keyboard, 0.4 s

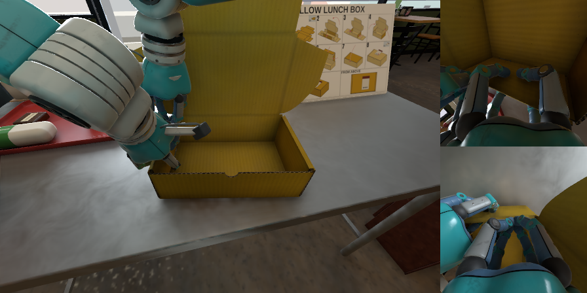R -107 195 295, -18 98 10, 69 5 72, 0, tips 0 -5 122, 6 0 123, 0 6 122, -6 0 124. L -115 243 251, -1 88 48, 72 34 -61, 12, tips 0 15 117, 17 0 118, 0 -10 115, -10 0 114. Base. Head 0 42. Camera 291, 0 67 74, 100 0 0

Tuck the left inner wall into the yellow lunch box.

R> d2 f9 thumb 0 -6 5 index 8 0 8 middle 0 9 7 ring -8 0 8 L> f1 z8 thumb 0 15 8 index 20 0 13 middle 0 -20 13 ring -20 0 12
